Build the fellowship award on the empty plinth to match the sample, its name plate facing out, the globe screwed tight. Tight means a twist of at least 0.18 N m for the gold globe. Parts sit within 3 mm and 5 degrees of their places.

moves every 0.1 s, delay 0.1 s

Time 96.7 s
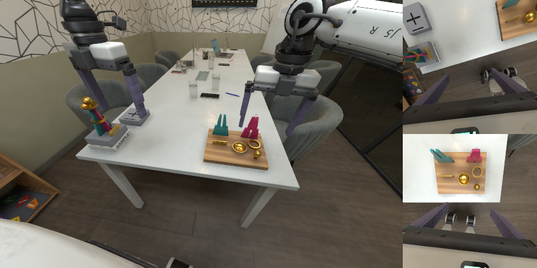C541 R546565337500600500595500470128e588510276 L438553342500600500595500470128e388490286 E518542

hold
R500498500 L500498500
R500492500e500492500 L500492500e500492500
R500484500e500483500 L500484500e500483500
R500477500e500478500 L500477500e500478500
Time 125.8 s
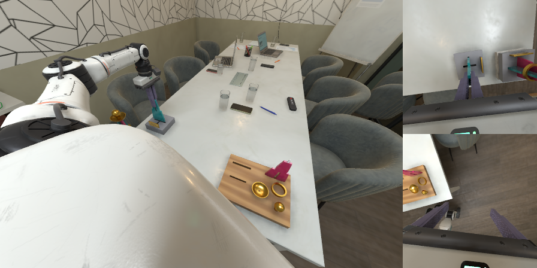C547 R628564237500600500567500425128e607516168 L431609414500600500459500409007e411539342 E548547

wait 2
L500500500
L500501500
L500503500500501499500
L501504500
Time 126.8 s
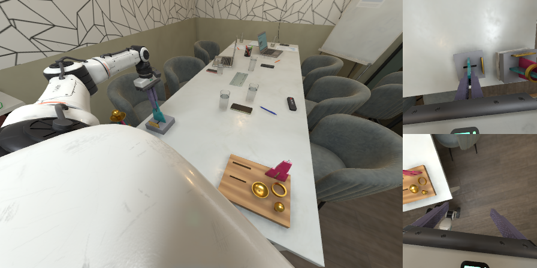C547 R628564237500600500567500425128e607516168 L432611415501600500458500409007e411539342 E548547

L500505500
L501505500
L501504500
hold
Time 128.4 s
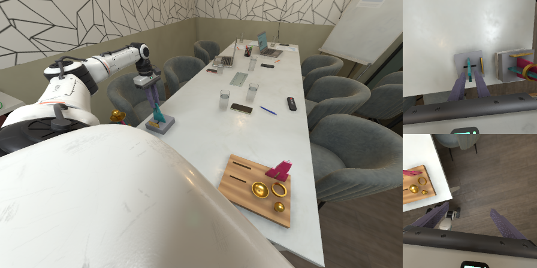C547 R628564237500600500567500425128e607516168 L433606414501600499458500409027e412539342 E548547

L532482480
L543495473500500500500
L546500471
L546501471500500500509
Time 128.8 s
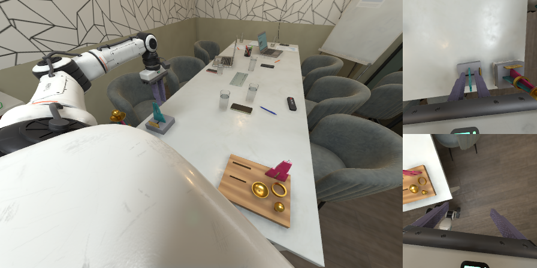C547 R628564237500600500567500425128e607516168 L447598405500600500458500409027e409536341 E548547

L547501471e505502504
L547501471499500499500e509502507
L547501471
L547501471
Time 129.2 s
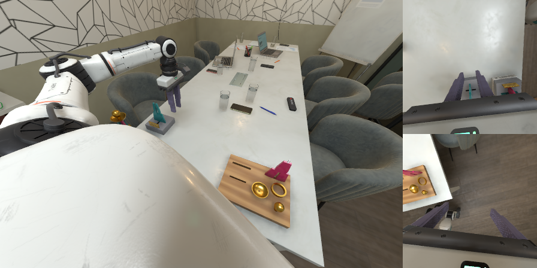C547 R628564237500600500567500425128e607517168 L468599392500600501458501409036e411537342 E548547

L546501471
L546500471
L546500471
L547500472e531509512
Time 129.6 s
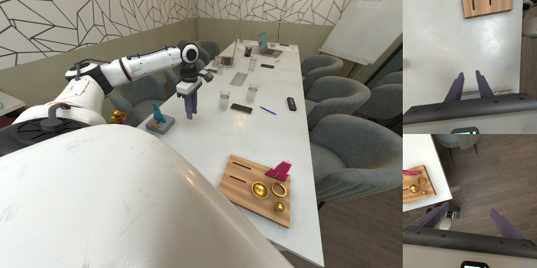C547 R628564237500600500567500425128e607517168 L488599379500600500458500409036e419542347 E548547

L546501472
L546500472
L546501471
L546501471
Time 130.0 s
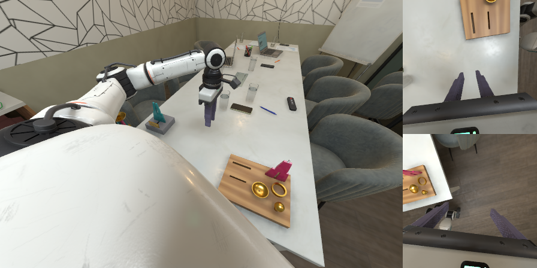C547 R628564237500600500567500425128e607516168 L509599367500600500458500409036e434546351 E548547

L546500471
L546500472
L546500472
L546500471e545495497
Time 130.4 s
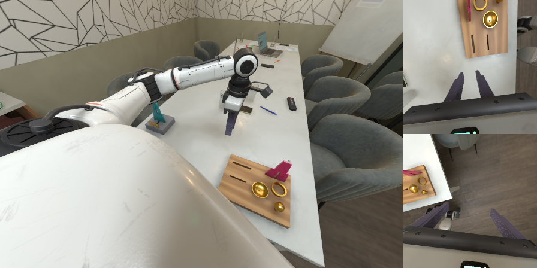C547 R628564237500600500567500425128e607516168 L529599354500600500458500409036e454550353 E548547

L546501471500500500500e544490495
L546500472e546493491
L546500472e545497487
L546500472
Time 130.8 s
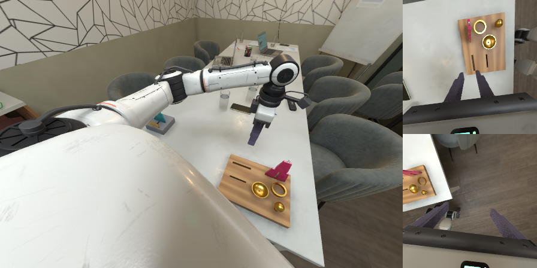C547 R628564237500600500567500425128e607516168 L550599342499600500458499409036e475547350 E548547

L546500472
L546501471
L546500471
L541500475
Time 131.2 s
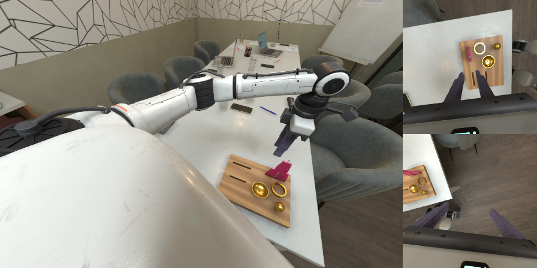C547 R628564237500600500567500425128e607516168 L571600329499600499458499409036e495546341 E548547

L532500480
L521500488
L511500494
L504501498
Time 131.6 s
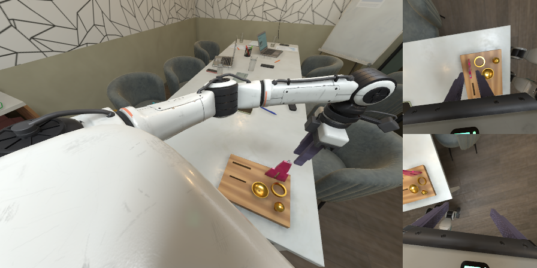C547 R628564237500600500567500425128e607516168 L583600321499600500458500409036e509544330 E548547

L501500500
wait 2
L500506500
L500513500500499500500
L500521501
